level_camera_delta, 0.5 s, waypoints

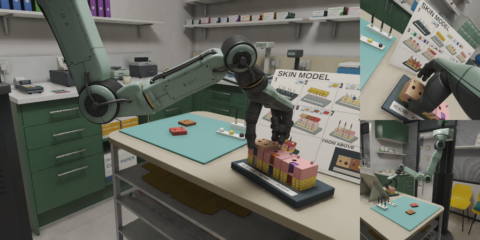R 236 249 702, 2 100 -1, 89 -1 46, 75, tips 20 7 149, 31 102 150, 8 102 150, -13 49 77. Base. Camera 347, 0 27 96, 100 -1 0

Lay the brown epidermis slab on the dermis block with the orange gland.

R490478522500499500499t500502500i500501500m500501500r500499503 B500500500
